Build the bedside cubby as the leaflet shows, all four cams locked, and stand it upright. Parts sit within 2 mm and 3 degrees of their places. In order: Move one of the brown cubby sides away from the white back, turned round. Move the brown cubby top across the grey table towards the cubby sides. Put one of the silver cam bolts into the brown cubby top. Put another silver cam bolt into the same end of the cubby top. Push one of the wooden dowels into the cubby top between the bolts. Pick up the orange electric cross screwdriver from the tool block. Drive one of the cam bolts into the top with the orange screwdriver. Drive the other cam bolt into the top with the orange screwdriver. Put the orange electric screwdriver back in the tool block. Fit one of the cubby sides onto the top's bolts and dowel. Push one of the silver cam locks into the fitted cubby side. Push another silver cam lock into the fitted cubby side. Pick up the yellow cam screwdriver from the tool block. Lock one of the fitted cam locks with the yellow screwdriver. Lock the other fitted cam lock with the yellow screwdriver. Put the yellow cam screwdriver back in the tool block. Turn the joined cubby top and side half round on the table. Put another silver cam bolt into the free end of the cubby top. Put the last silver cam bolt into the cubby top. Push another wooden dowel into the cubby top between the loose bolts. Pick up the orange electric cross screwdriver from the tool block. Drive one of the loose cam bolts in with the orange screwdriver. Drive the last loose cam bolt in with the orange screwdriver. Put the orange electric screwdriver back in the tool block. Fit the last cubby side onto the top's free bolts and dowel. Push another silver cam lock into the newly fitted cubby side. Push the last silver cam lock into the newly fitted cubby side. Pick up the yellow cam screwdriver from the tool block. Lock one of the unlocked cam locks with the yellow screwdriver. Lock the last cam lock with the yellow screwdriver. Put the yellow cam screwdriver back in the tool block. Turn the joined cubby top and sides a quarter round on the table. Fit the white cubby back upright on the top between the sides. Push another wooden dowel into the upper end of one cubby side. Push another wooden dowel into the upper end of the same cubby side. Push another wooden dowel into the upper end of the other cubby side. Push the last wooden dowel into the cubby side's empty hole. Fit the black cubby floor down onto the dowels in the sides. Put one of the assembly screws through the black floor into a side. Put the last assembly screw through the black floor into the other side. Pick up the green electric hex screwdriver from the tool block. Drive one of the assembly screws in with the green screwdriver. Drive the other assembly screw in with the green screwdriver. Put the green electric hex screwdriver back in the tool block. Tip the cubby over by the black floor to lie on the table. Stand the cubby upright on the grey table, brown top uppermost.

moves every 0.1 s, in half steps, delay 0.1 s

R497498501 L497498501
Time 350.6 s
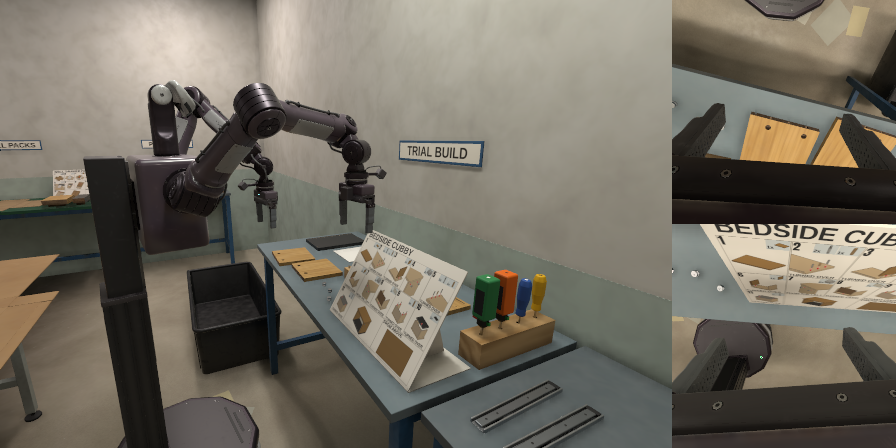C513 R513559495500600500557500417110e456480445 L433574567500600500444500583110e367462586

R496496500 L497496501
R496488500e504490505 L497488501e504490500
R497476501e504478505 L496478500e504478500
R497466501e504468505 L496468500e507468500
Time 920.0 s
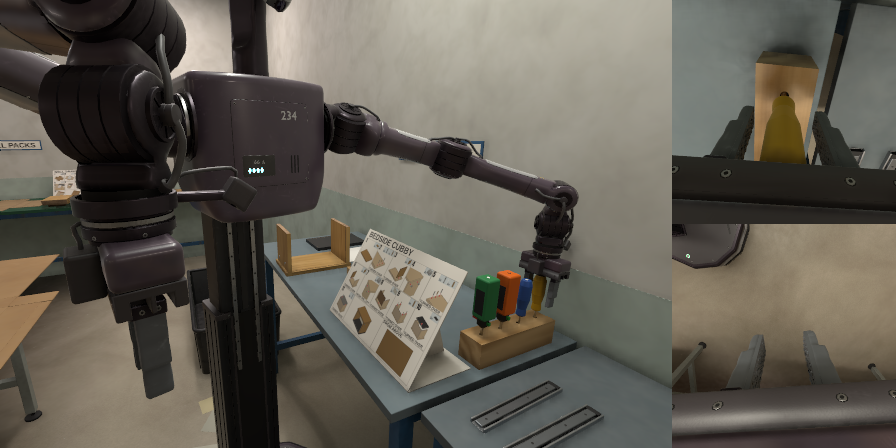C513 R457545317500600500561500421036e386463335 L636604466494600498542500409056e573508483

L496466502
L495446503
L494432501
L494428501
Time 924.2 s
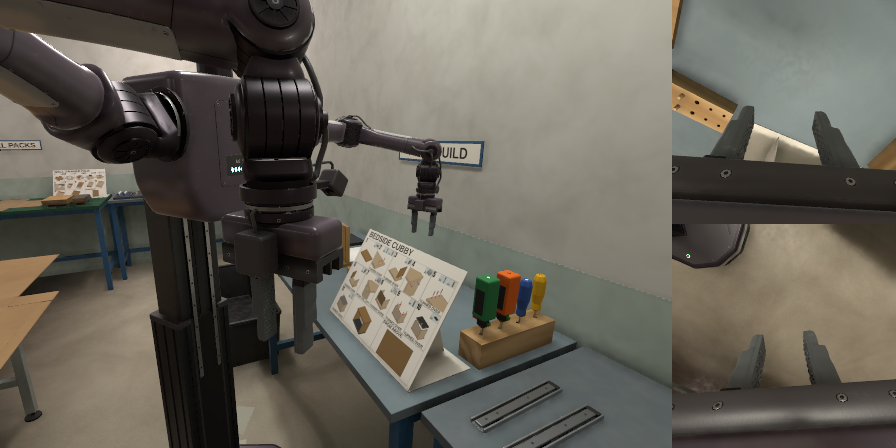C513 R486545331500600500588500452036e414463319 L572578549496600496575500434056e504489553

B490490535
B494494521
B498498509
B497500509
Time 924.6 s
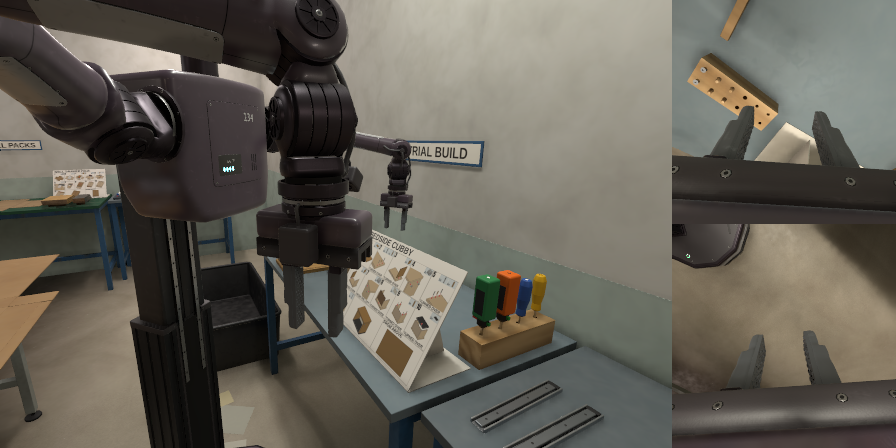C513 R492545336500600500593500462036e423463317 L553578563497600495582500443056e486490559

B492498522
B486496538
B481494550
B477493559
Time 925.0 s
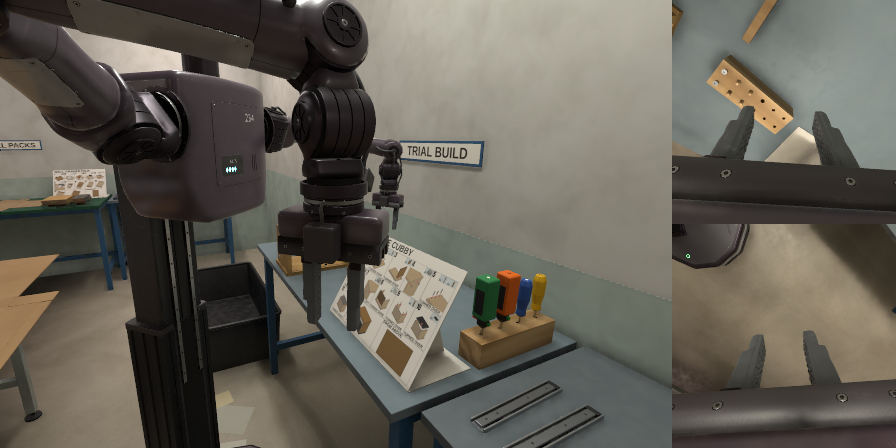C513 R497546341500600500595500468036e427463318 L544579572496600495585501448056e474489564

B475492567
B474491571
B474491572
B475491570
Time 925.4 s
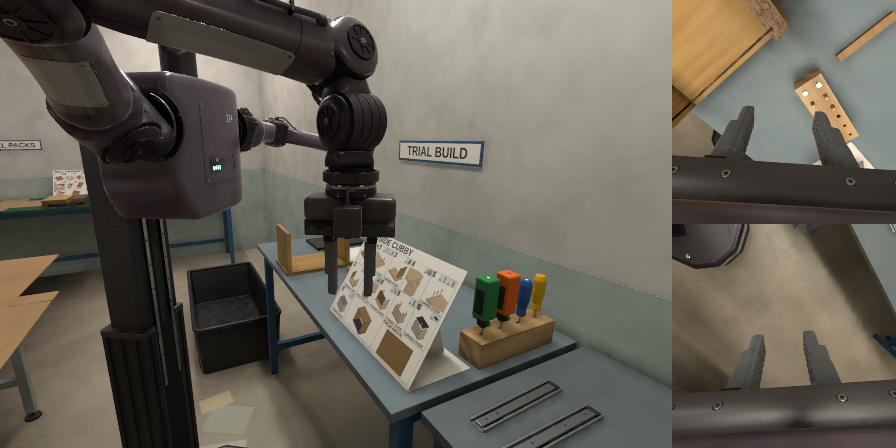C513 R503545360500600500599500488036e441463323 L503578595498600494594500466056e438489574

B477492565
B479493557
B483495546
B487497534
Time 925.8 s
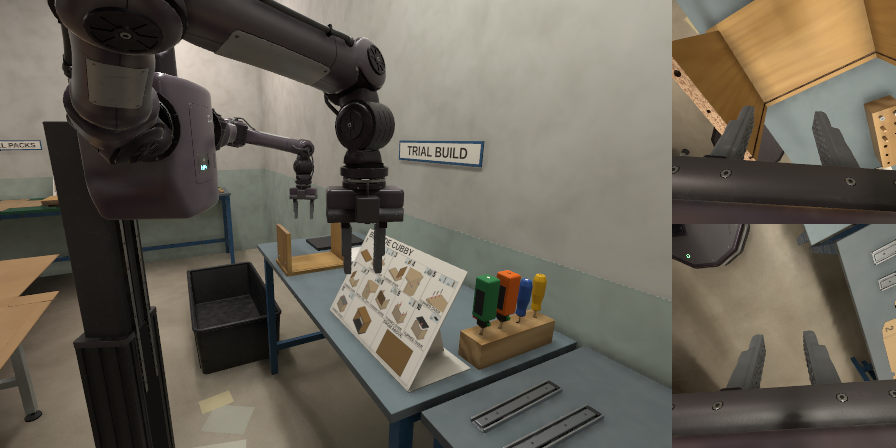C513 R508545379500600500600500508036e454463330 L461578609499600494599500486056e401489575

B493498520
hold
hold
hold
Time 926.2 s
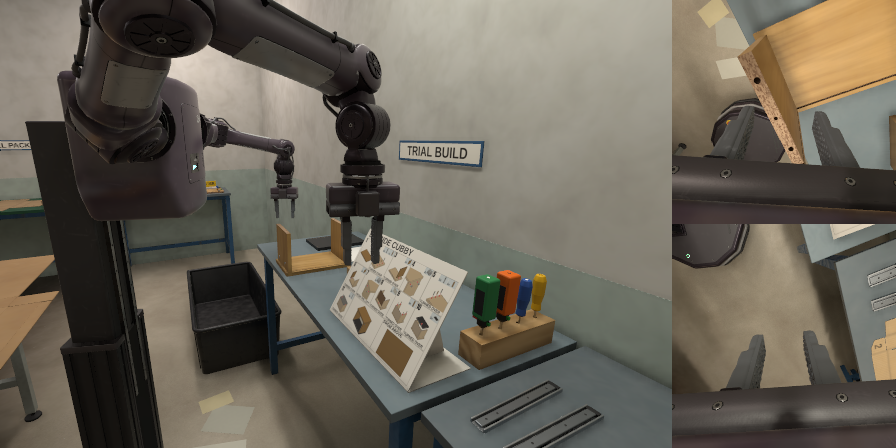C513 R508545386500600500599500515036e459463334 L445578612500600494600500493056e389490574

hold
hold
hold
hold
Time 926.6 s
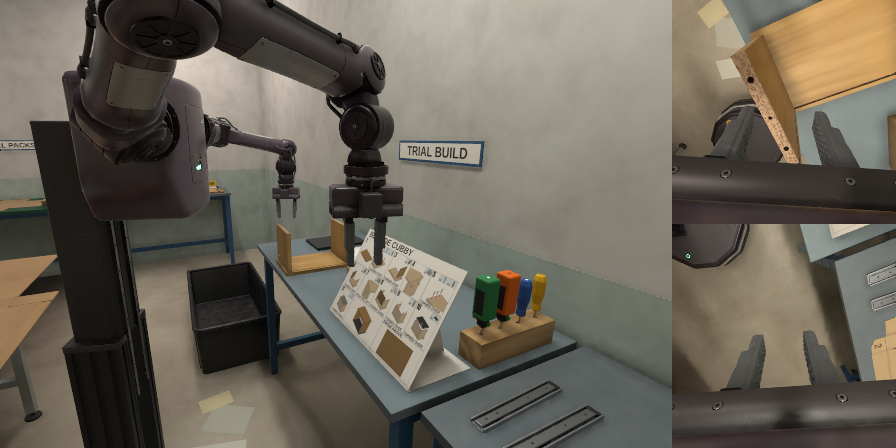C513 R509545386500600500599500515036e458463333 L446578612500600494600500492056e389489574

hold
hold
hold
L496500495500494500488
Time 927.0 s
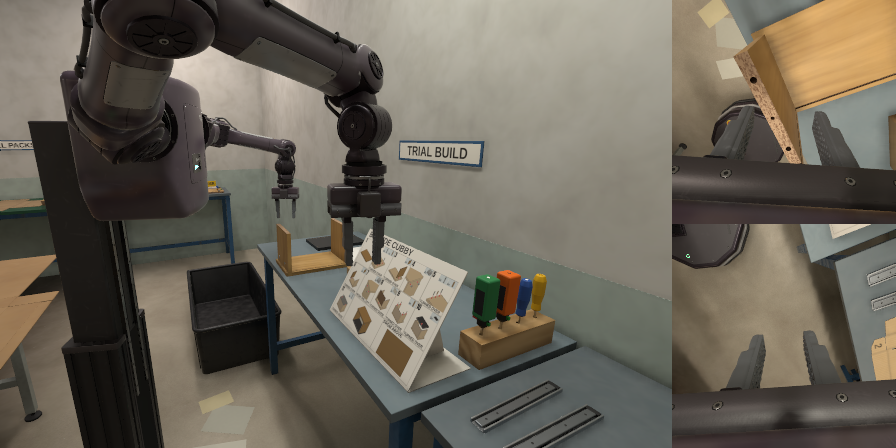C513 R509545386500600500599500515036e458463333 L446578612500600494600500492056e389489574

L492504490503486499500
L492506487504478501500
L492508483504472501500
L492510483503470499500
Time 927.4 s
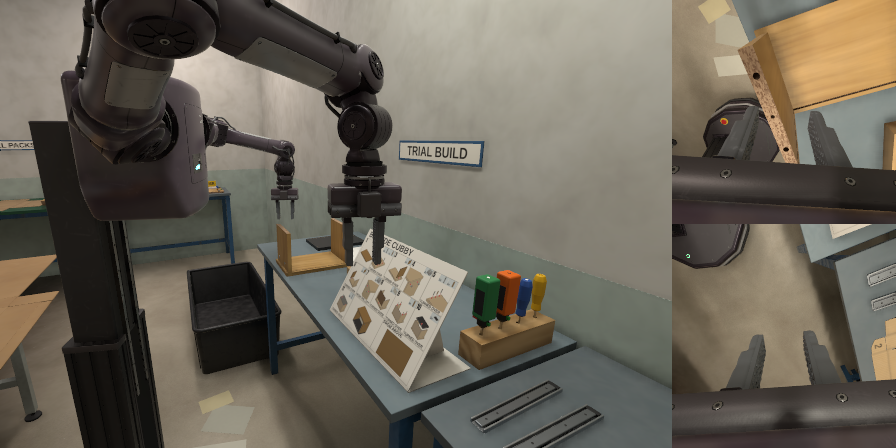C513 R509545386500600500599500515036e458463333 L445579611500600496600500502044e387489574

L492510483503470499500
L492510483504470501500
L491510485503470502500
L493508486502476501500
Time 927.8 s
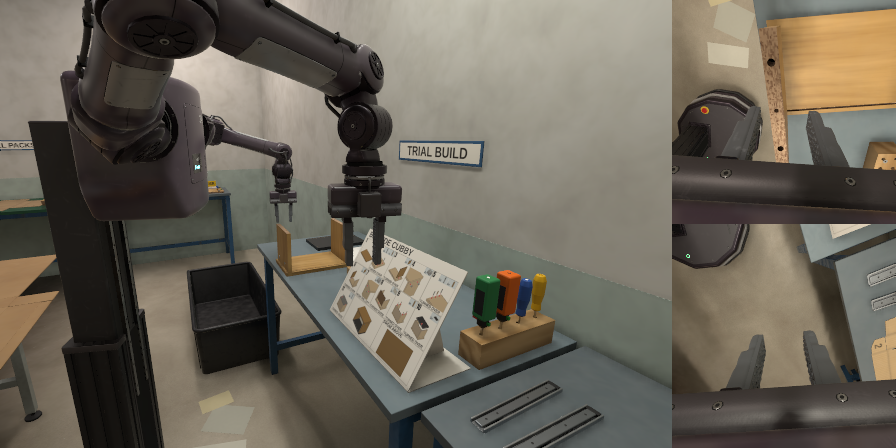C513 R509545386500600500599500515036e458463333 L444582608500600499597500525044e383487574

L495506490503484499500
L497502493503492499500
hold
hold
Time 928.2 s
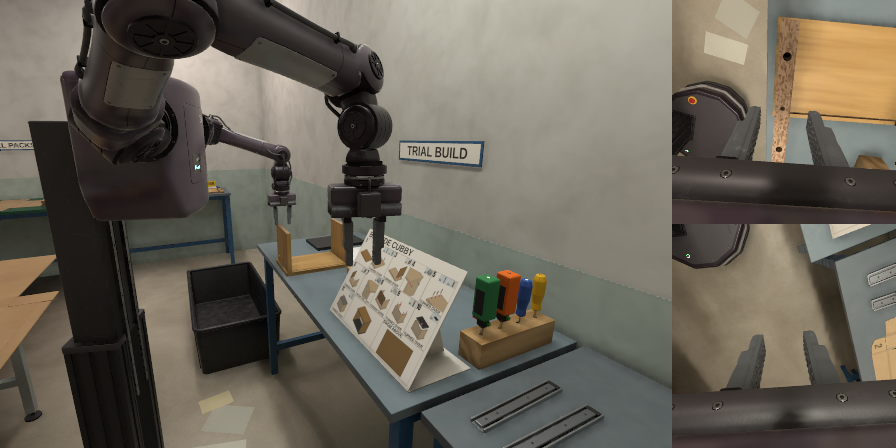C513 R509545386500600500599500515036e458463333 L443584606500600500592500538044e382487573

hold
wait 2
L501498498
hold
hold
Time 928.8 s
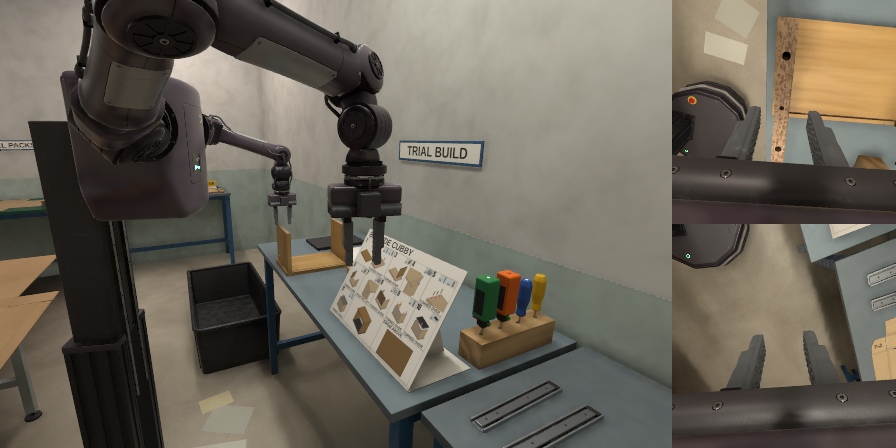C513 R509545386500600500599500515036e458463333 L443584606500600500592500538044e382487573

hold
L495508497
L493522496
L495540497
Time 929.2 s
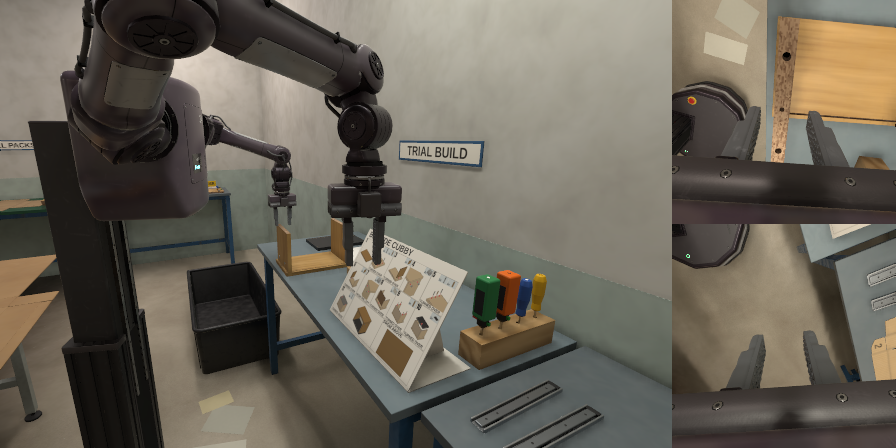C513 R509545386500600500599500515036e458463333 L443585606500600500592500538044e383487573

L497552498
L499556497
L497556498
L499544497
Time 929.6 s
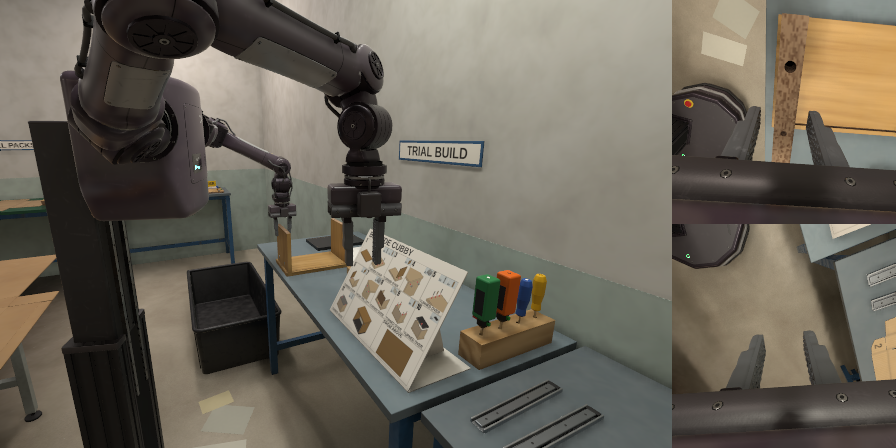C513 R509545386500600500599500515036e458463333 L443597606500600500593500538044e386489574

L498530496
L497514498
hold
hold
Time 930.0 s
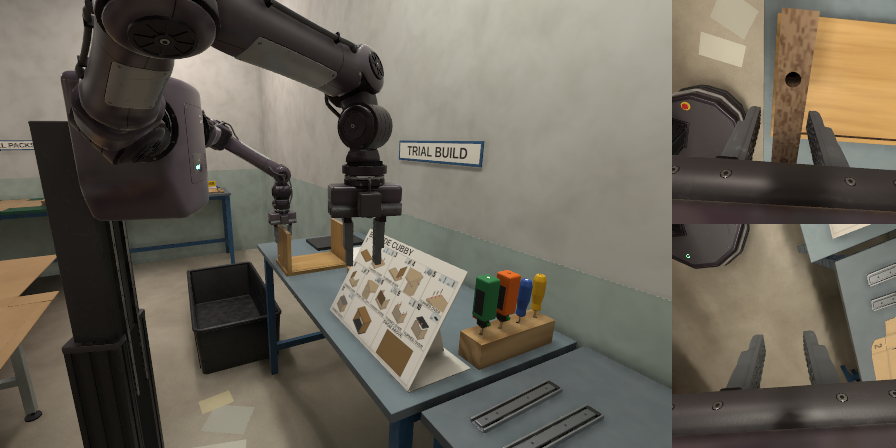C513 R509545386500600500599500515036e458463333 L443603606500600500592500538044e389491574

L499498497500500500460
L499498497500500500460
L499498497500500500460
hold
L498496499500500500466
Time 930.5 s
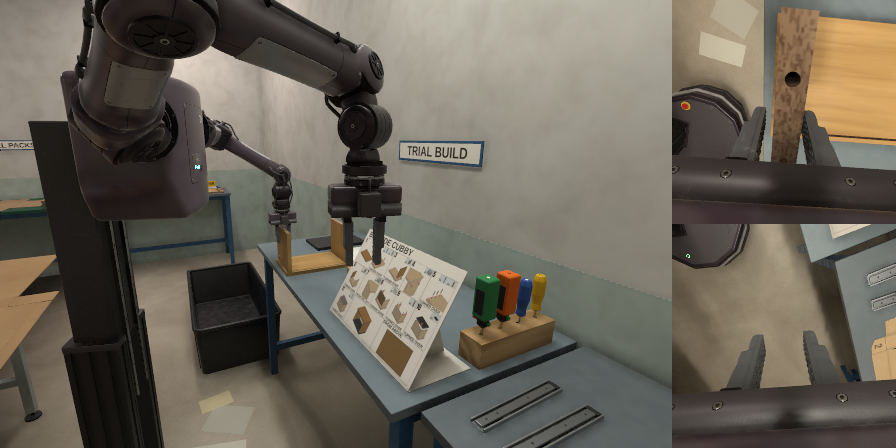C513 R509545386500600500599500515036e458463333 L443603606500600500592500538026e389491574

hold
hold
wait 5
L499484497
L499470497
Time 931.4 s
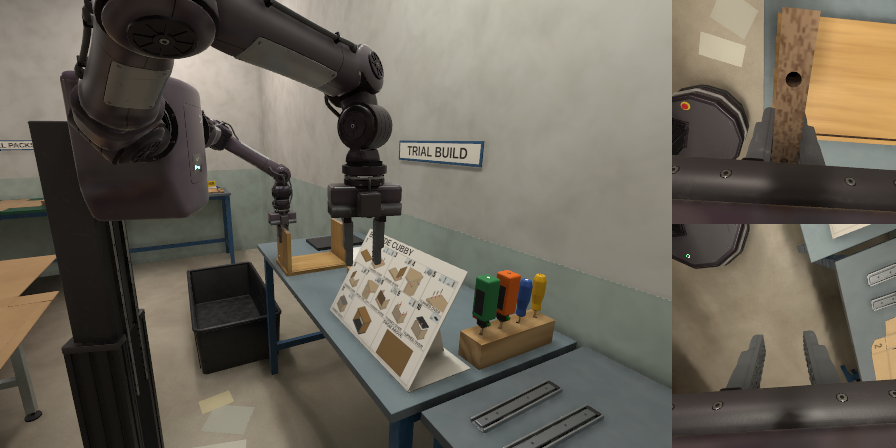C513 R509545386500600500599500515036e458463333 L443603606499600500592501538016e389491574

L499460497
L501458498
L504470498
L506472499
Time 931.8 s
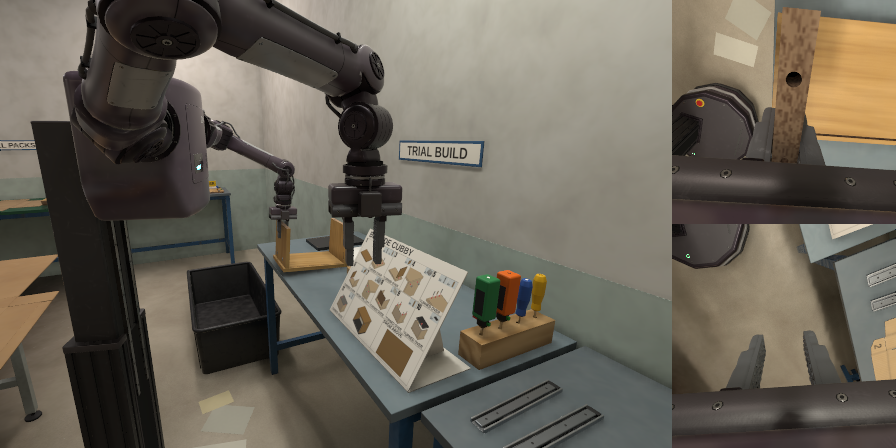C513 R509545386500600500599500515036e458464333 L442598605494600497592507538016e390491574

hold
hold
L503490502
hold
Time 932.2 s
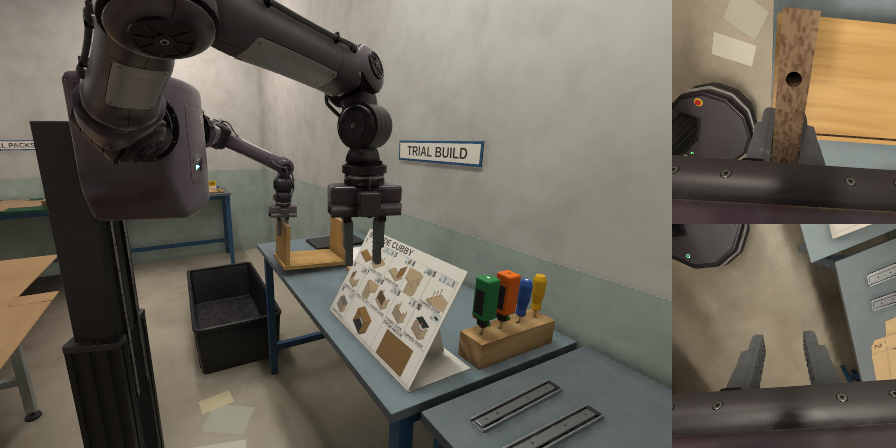C513 R509545386500600500599500515036e458464333 L442596605495600498592506538016e389490574

L504490501505500484500
L503488499508500481500
hold
hold
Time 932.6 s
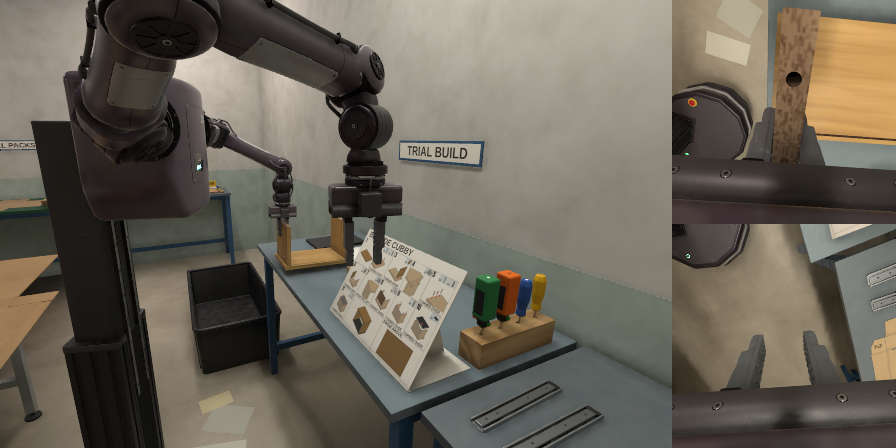C513 R509545386500600500599500515036e458464333 L443596606498600499592502538016e387490574

L501490498
hold
L504490501505500484500
hold
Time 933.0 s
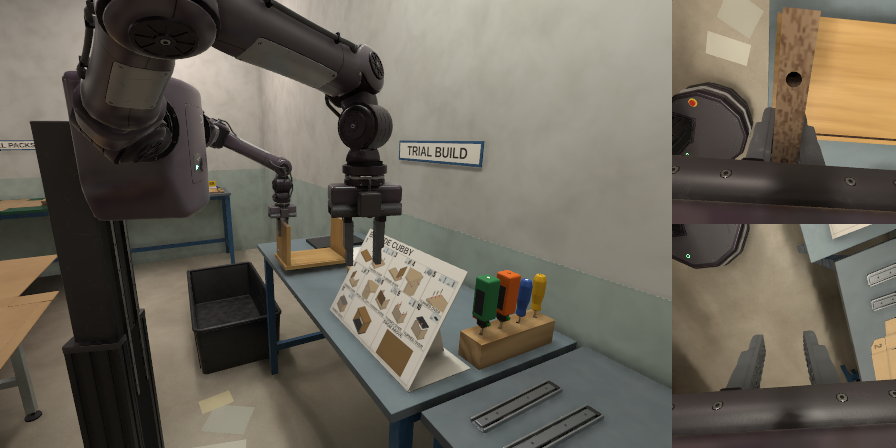C513 R509545386500600500599500515036e458463333 L443596606498600499592502538016e387490574

hold
hold
L503488499
L504488501506500487500
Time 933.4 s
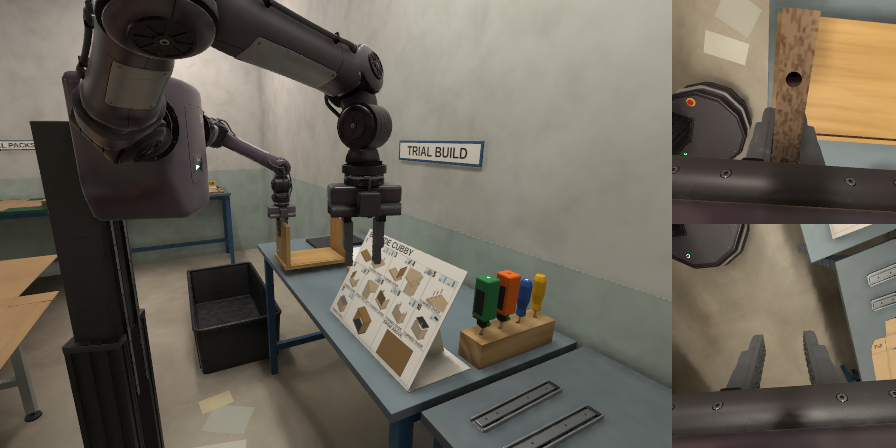C513 R509545386500600500599500515036e458464333 L442596605499600499592501538016e386489574

hold
hold
hold
hold
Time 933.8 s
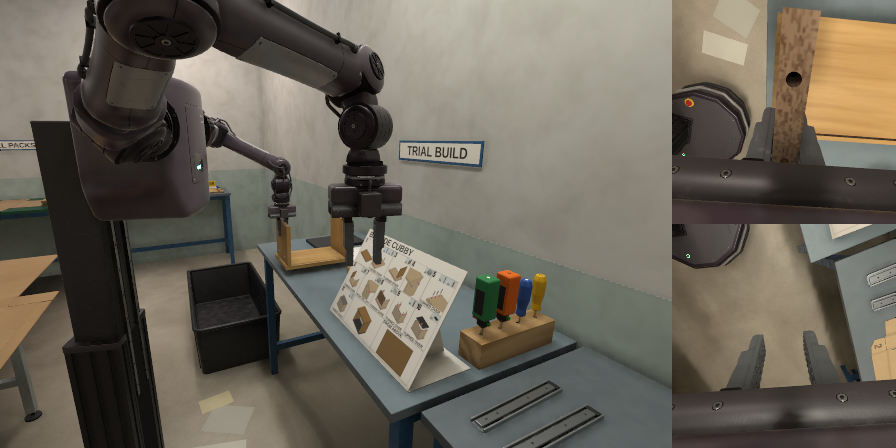C513 R509545386500600500599500515036e458464333 L442596606499600499592501538016e386489574

L503488499506500487500
L503490499
L501500498
L500508500
